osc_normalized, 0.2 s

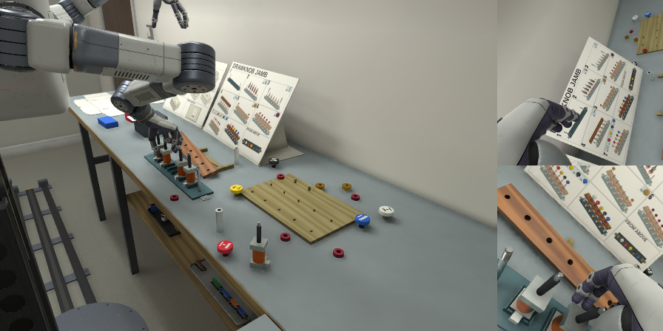R 383 67 65, 0 -3 -100, 98 17 0, 41, tips 15 19 124, 24 75 125, 6 75 126, -10 40 60, -22 40 55. L 511 377 432, 0 0 -100, -77 64 0, 96, tips 15 12 123, 21 -106 124, 4 -106 125, -13 -107 122, -28 -104 102. Base. Camera 148 -1027 509, 40 81 -42, 90 -44 -1

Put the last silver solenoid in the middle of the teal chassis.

[-0.002, -0.004, 0.092, 0.000, 0.000, 0.000, 0.14, 0.000, 0.000, 0.000, 0.000, 0.000, 0.000, 0.000, 0.000, 0.000, 0.000, 0.000, 0.000, 0.004, -0.008, 0.018, 0.000, 0.000, 0.000, 0.000, 0.000, 0.000, -1.00, 0.000, 0.000, 0.000, 0.000, 0.000, 0.000, 0.000, 0.000, 0.000, 0.000, 0.000, 0.000, 0.000, 0.000, 0.000, 0.000, 0.000, 0.000]
